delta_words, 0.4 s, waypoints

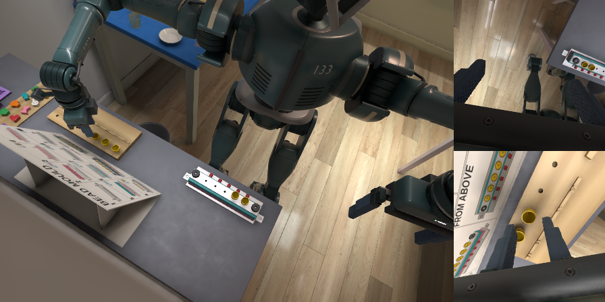R -326 691 442, 0 100 0, -19 0 98, 35. L 337 414 108, 1 100 0, -94 1 35, 110. Base. Camera 773, 11 86 49, 99 -13 0

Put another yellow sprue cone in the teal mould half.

R right 2 down 41 near 1 tipaway 0 L right 0 B500500500
